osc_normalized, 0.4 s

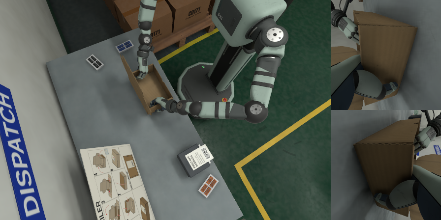R 578 -55 26, 60 -2 -80, 3 100 0, 8, tips 14 29 104, 18 48 104, 3 49 104, -10 50 102. L 577 169 28, 61 2 -79, -4 100 -1, 8, tips 15 -30 104, 19 -50 105, 4 -50 104, -10 -50 102. Base. Camera 691 459 977, -16 -26 -95, -89 45 3

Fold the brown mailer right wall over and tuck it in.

[-0.018, 0.002, 0.094, -0.007, -0.004, 0.001, 0.63, -0.005, -0.037, 0.001, 0.000, 0.034, 0.006, -0.001, 0.027, 0.005, -0.001, 0.038, -0.002, -0.020, 0.001, 0.087, 0.000, 0.000, 0.000, 0.65, -0.005, 0.035, -0.005, 0.001, -0.029, 0.001, 0.000, -0.025, 0.001, 0.000, -0.024, 0.000, 0.000, 0.000, 0.000]
